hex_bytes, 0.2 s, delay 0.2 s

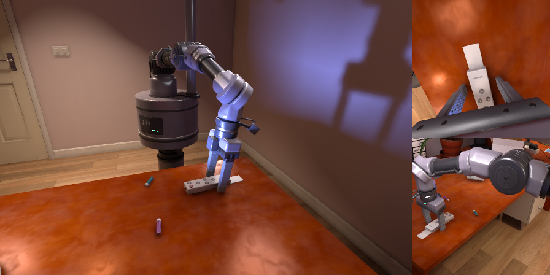R 33 360 544, -16 98 -6, 38 0 -92, 70. Camera 1126, 0 38 93, 100 -1 0

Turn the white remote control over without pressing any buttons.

800800800800800800B0D
